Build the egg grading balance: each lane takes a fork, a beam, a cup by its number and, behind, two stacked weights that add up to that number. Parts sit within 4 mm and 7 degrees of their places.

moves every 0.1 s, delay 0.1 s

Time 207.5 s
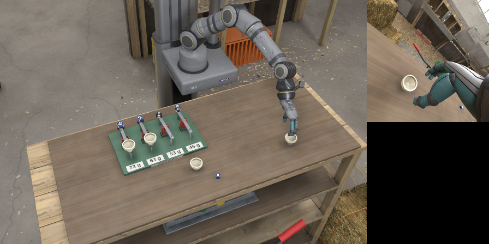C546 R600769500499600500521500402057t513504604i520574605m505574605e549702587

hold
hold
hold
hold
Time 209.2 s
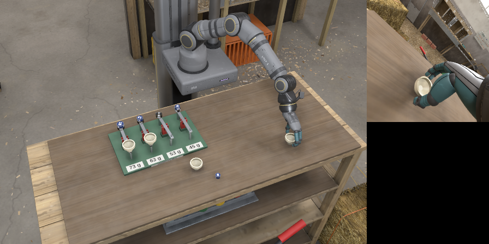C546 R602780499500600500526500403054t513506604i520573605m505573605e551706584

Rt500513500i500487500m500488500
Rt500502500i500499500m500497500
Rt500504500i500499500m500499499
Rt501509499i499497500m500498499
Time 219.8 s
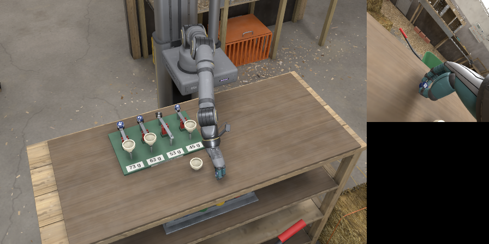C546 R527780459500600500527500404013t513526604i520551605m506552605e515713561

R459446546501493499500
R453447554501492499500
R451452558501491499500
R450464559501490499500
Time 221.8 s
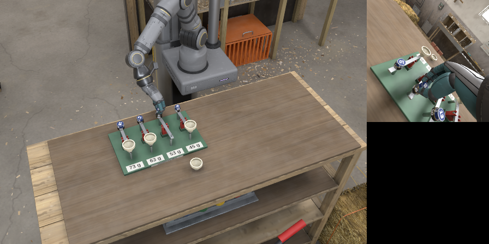C546 R473762522505600503557500418013t513526604i520551605m506552605e494682597

hold
R501500499501500501500
R501502499
R501504499501500502500
R501507499
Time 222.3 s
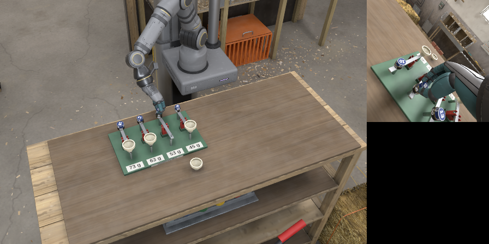C546 R473762521504600504557501418013t513526604i520551605m506552605e494682597

R501508500
R501508500
R501507500
R501505500
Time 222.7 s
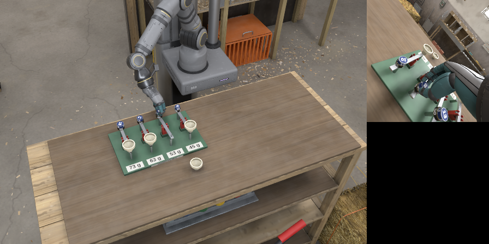C546 R473765522503600504557502418013t513526604i520551605m506552605e494682596

hold
hold
R500501499
hold
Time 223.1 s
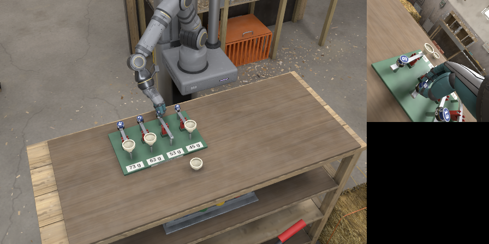C546 R473766522503600504557502418013t513526604i520551605m506552605e494683596

hold
hold
R500499500t500506498i499497499m500496498
Rt500501500i500499500m500499500
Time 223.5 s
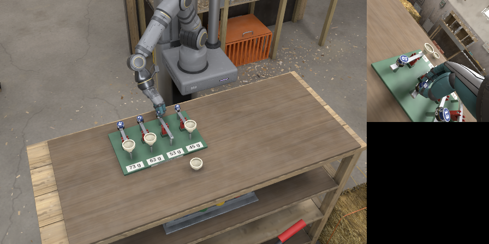C546 R473766522503600504557502418013t513526604i520551605m506552605e494683596

Rt500499500i500501500m500501500
Rt500499500i500502500m500502500
Rt500499500i500503500m500503500
R501499499t500498500i500503500m500503500
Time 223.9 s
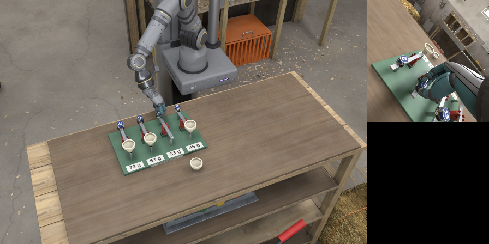C546 R473766522503600504557502418017t513524604i520553605m506554605e494683596

R501493499t500494500i500507500m500507500
R502487497t500495500
R506481490
R513480479
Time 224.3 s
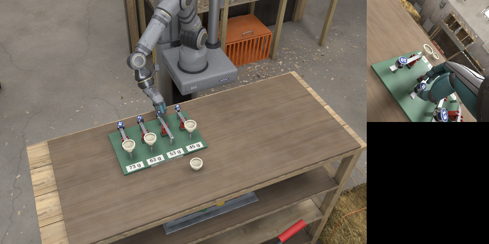C546 R473763521503600504557502418028t513519604i520559605m506560605e495682597

R524484464t500493500i500507500m500506500
R534491450499500501500t500488500i500512500m500511500
R541496440t500486500i500513500m500513500
R545499434498500501500
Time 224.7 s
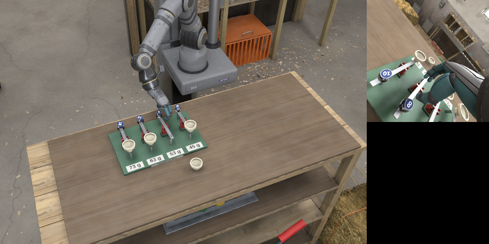C546 R483759506502600504557502418051t513508604i520571605m506571605e496684592

R546500432498500501500
R546503432497500501500
R546510432
R546519433
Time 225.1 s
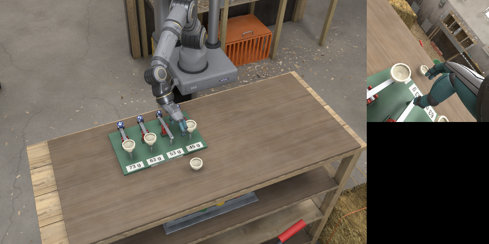C546 R495759488501600502558501418057t513504604i520574605m506574605e498692579

R542529438498500501500
R536535447498500501500
R525533463
R515526478
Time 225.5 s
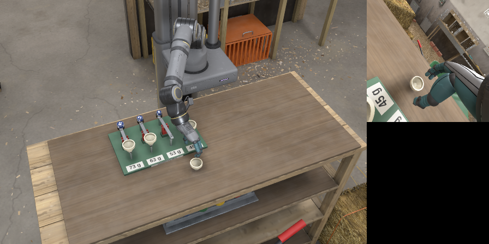C546 R507768471500600501558501418057t513504604i520574605m506574605e501705566

R507516489
hold
hold
hold
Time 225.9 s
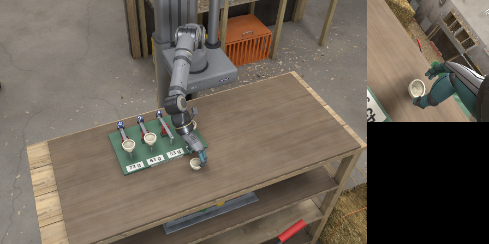C546 R509772468500600501557500418057t513504604i520574605m506574605e501709564

hold
R500507501
R500513501499500500500
R500518501
R500519500
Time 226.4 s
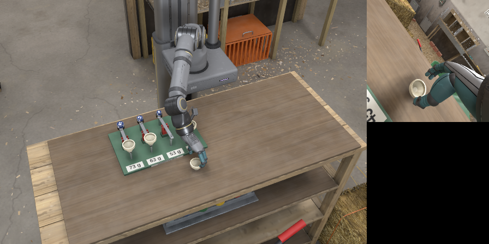C546 R509775468500600500558500418057t513504604i520574605m506574605e501709563

R500515500
R500510500
R500506500
hold
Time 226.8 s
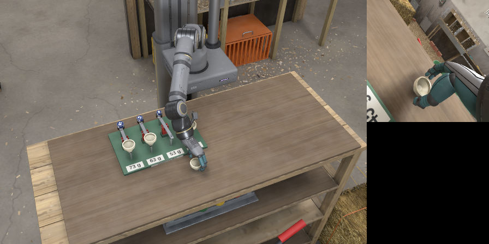C546 R509779469500600500558499418057t513504604i520574605m506574605e501710563

hold
Rt500505500i500497500m499497500
Rt500510500i500491500m499492500
Rt500513500i500487500m500488500
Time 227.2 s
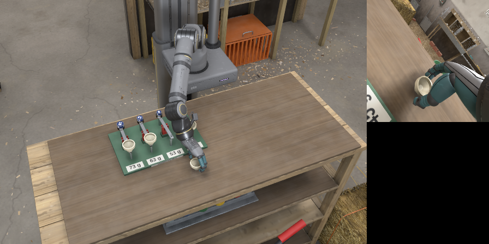C546 R509780468500600500558499418054t513506604i520572605m505573605e501710563

Rt500502500i500499500m500497500
Rt500505500i500499500m500499500
Rt501510499i499498499m500499499
Rt501513499i499494500m500496499
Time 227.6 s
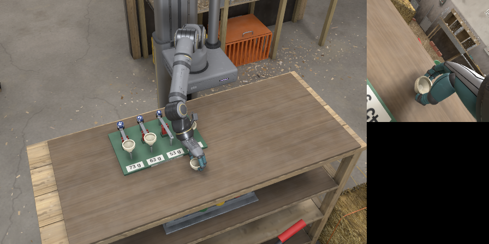C546 R509780468500600500557499418042t513513604i520567605m505567605e501710563

Rt501510499m500495499
Rt500511498i500492499m500493499
Rt500511498
Rm500493499
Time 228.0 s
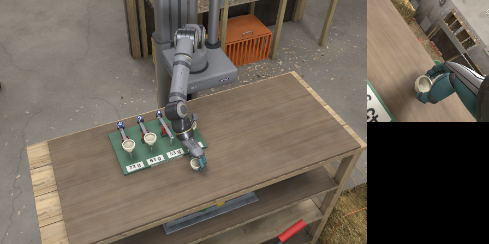C546 R509780468500600500557499418039t513515604i520566605m505566605e501710563

Rt501512498m500494499
hold
R500498500
R499493501
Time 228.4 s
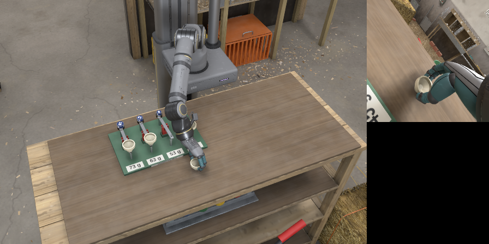C546 R509780468500600500557499418038t512514604i521565605m505565605e501710563

R497485504
R488472513
R478460524
R466449538
